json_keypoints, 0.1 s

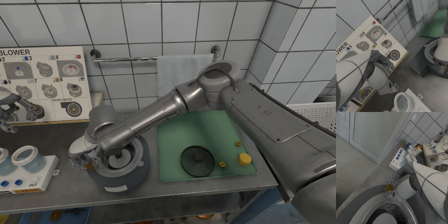R 456 257 114, -1 -2 -100, -3 100 -2, 15, tips 16 35 134, 27 68 135, 7 65 134, -11 44 65. L 530 437 278, 0 0 -100, -94 34 0, 40, tips 14 -22 134, 25 -79 135, 7 -79 135, -11 -43 71. Base. Camera 138 -3 661, 72 -7 -69, -9 -100 0
{"right": {"points": [456.7, 259.3, 234.1, 456.2, 239.8, 114.4, 455.3, 274.8, 113.8], "thumb": [16.0, 35.0, 133.7], "index": [27.0, 67.5, 135.2], "middle": [6.8, 64.9, 133.9], "ring": [-10.7, 43.8, 64.8]}, "left": {"points": [530.0, 437.8, 397.8, 501.7, 447.7, 277.8, 558.3, 427.2, 277.9], "thumb": [14.0, -22.4, 133.7], "index": [25.2, -78.8, 135.0], "middle": [6.9, -78.8, 135.1], "ring": [-11.0, -43.1, 71.4]}, "base": [0.0, 0.0, 0.000]}

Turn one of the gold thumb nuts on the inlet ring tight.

{"right": {"points": [455.2, 258.0, 234.0, 450.9, 247.9, 114.0, 457.7, 266.8, 113.9], "thumb": [19.0, 68.0, 119.6], "index": [23.1, 50.7, 129.2], "middle": [6.1, 52.0, 128.7], "ring": [-10.7, 44.9, 61.8]}, "left": {"points": [530.0, 437.5, 398.1, 501.6, 447.7, 278.0, 558.5, 427.0, 278.1], "thumb": [14.3, -22.4, 133.6], "middle": [6.9, -78.7, 135.1], "ring": [-11.0, -43.9, 70.6]}, "base": [0.0, 0.1, 0.000]}
